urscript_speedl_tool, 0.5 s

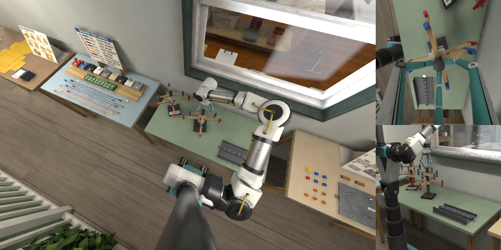R 118 866 475, 1 100 -1, 81 0 59, 26, tips 0 -18 197, 19 10 199, -14 11 197. Base. Camera 1179, 0 92 38, 100 0 0

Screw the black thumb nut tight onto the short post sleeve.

speedl(in_tool([-0.001, -0.001, 0.000, 0.00, 0.00, 0.45]), a=5)
rq_move(197)
set_thumb([0.000, 0.000, 0.000])
set_index([-0.003, 0.007, -0.002])
set_middle([-0.002, -0.004, -0.001])
set_base([0.000, 0.000, 0.000])
